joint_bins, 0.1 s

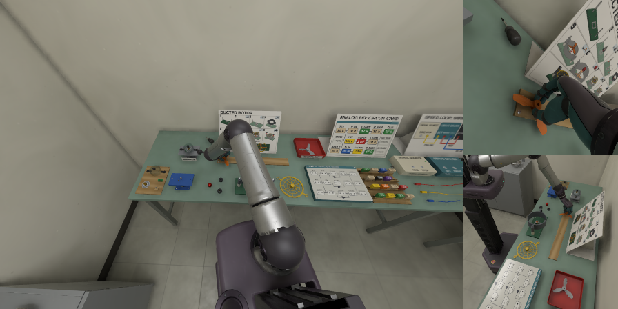R joints -8 77 16 73 83 -46 -65, 665 82 28, 0 -21 -98, 89 -45 9, 16, tips 15 28 125, 24 60 126, 6 60 126, -10 40 64, -21 39 58. Torso joints 838. Base. Head -10 52. Camera 17 142 896, 61 -11 -79, -17 -99 0

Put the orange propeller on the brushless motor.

129 124 129 131 129 127 126 4 128 128 128 128 128 128 128 128 128 128 128 127 128 128 127 128 128 128 128 128 128
